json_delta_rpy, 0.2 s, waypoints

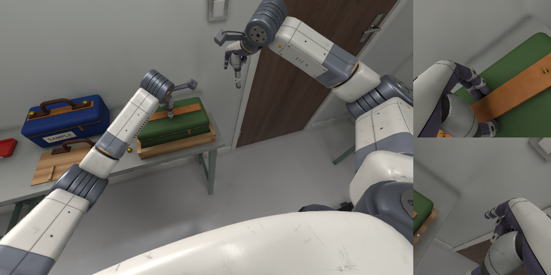R 598 -266 284, 0 0 -100, 100 0 0, 72, tips 15 -12 123, 16 105 124, 6 44 74, -10 40 66, -22 39 60. L 632 -27 147, 0 -1 -100, -100 1 0, 40, tips 15 -17 124, 24 -72 125, 6 -72 125, -10 -43 55, -22 -42 51. Base. Camera 120 -22 632, 56 -18 -81, -30 -95 0

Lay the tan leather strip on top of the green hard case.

{"right": {"position": {"x": 0.3, "y": -0.3, "z": 0.0}, "thumb": {"thumb_x": -0.2, "thumb_y": 0.3, "thumb_z": 0.1}, "index": {"index_x": 0.2, "index_y": 0.1, "index_z": 0.4}, "middle": {"middle_x": 0.0, "middle_y": 0.0, "middle_z": -0.1}, "ring": {"ring_x": -0.1, "ring_y": -0.7, "ring_z": 0.2}, "little": {"little_x": 0.8, "little_y": -0.5, "little_z": -0.3}}, "left": {"position": {"x": 0.2, "y": -0.2, "z": -0.1}, "grip": 0.49, "thumb": {"thumb_x": -0.1, "thumb_y": 2.4, "thumb_z": 0.0}, "index": {"index_x": 0.0, "index_y": -4.5, "index_z": 0.0}, "middle": {"middle_x": 0.0, "middle_y": -3.2, "middle_z": 0.0}, "ring": {"ring_x": -0.3, "ring_y": 0.5, "ring_z": 0.5}, "little": {"little_x": 0.3, "little_y": 0.0, "little_z": -0.1}}, "base": {"forward": 0.0, "left": -0.1, "turn_left": 0.0}}
